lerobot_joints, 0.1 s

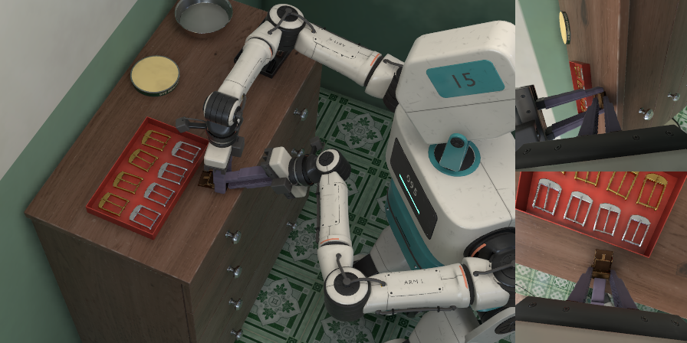R joints 102 49 -90 98 -82 97 81, 475 -248 867, 2 -1 -100, -53 -85 0, 40. L joints 85 -10 -93 100 -155 80 -5, 459 -237 871, 74 -45 -50, -43 26 -87, 12. Torso joints 210. Camera 744 803 2495, -18 -53 -83, -95 31 1
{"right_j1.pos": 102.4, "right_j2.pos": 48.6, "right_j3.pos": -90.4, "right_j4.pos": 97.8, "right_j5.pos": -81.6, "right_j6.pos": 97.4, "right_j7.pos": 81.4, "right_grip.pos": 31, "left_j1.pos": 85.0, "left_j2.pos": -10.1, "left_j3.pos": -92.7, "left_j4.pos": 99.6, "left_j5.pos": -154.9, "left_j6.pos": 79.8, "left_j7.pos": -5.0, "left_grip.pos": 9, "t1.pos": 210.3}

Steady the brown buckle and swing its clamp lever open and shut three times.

{"right_j1.pos": 101.2, "right_j2.pos": 48.8, "right_j3.pos": -90.8, "right_j4.pos": 97.5, "right_j5.pos": -81.5, "right_j6.pos": 96.6, "right_j7.pos": 80.7, "right_grip.pos": 1, "left_j1.pos": 84.7, "left_j2.pos": -10.2, "left_j3.pos": -93.1, "left_j4.pos": 98.1, "left_j5.pos": -155.0, "left_j6.pos": 77.9, "left_j7.pos": -5.7, "left_grip.pos": 10, "t1.pos": 210.0}
